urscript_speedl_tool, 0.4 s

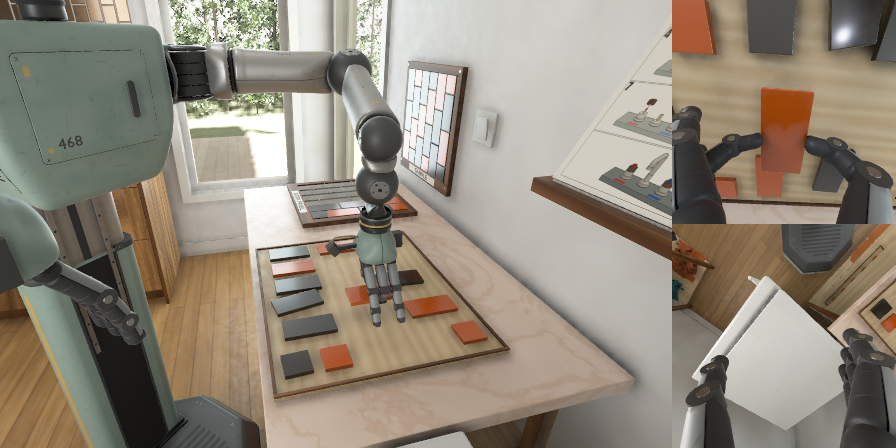R -239 231 211, 0 100 0, 50 0 87, 126, tips 0 -75 145, 23 74 147, 0 74 147, -23 74 147. L 75 462 636, 1 100 0, -23 1 97, 42, tips 0 31 129, 23 -93 137, 0 -29 131, -23 -95 136. Base. Camera 520, 0 44 90, 100 0 0

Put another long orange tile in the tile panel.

speedl(in_tool([0.000, 0.002, -0.001, 0.00, 0.00, 0.00]), a=5) # right
rq_move(0) # right
set_thumb([0.000, 0.000, 0.000]) # right
set_index([0.000, 0.000, 0.000]) # right
set_middle([0.000, 0.000, 0.000]) # right
set_ring([0.000, 0.000, 0.000]) # right
speedl(in_tool([-0.060, 0.210, -0.019, 0.00, 0.00, -0.01]), a=5) # left
rq_move(199) # left
set_thumb([0.000, -0.007, -0.004]) # left
set_index([0.000, 0.008, 0.007]) # left
set_middle([0.000, 0.011, -0.005]) # left
set_ring([0.000, 0.014, 0.010]) # left
set_base([0.000, 0.000, 0.000])
